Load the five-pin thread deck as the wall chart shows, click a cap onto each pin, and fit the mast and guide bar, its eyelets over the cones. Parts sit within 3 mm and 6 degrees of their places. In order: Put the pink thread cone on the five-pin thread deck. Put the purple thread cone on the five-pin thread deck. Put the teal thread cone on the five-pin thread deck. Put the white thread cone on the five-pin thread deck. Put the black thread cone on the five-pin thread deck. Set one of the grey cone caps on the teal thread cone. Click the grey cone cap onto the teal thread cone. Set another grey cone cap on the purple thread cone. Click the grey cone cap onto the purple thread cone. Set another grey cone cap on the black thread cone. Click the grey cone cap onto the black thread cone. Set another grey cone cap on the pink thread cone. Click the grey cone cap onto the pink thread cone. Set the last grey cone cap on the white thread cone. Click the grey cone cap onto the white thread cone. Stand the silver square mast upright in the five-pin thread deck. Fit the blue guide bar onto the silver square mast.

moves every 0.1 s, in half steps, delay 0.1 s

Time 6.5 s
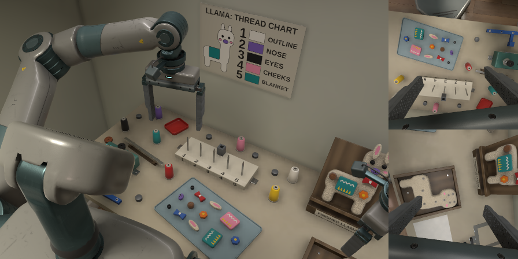C541 R594672356508596525583480552128e611624259 L483648427500600500405500532128e402603438

R480500532515558511500e519546538
R478496532515556511500e518540540
R479492534515554511500e516534541
R479490534515552511500e515528543
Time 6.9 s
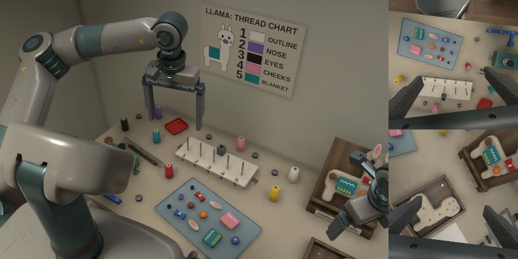C541 R591672362510595530596483522128e613630265 L483648427500600500405500532128e402603438

R481488533516548509500e514524546
R480486532516546509500e513522544
R480482532516544509500e511518545
R482482531516542509500e511510543 Le502500499
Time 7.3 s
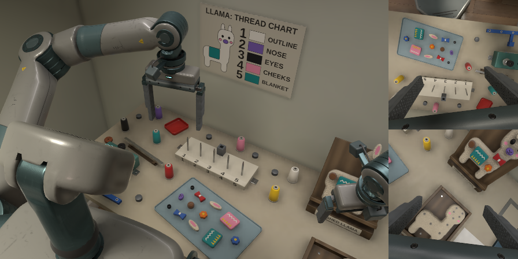C541 R588671367514593535599487494128e615634272 L483648427500600500405500532128e402602438

R481480529516538507500e509506544
R483478528516536507500e506502543
R485476527516536507500e506498543
R486478523513532506500e506494536
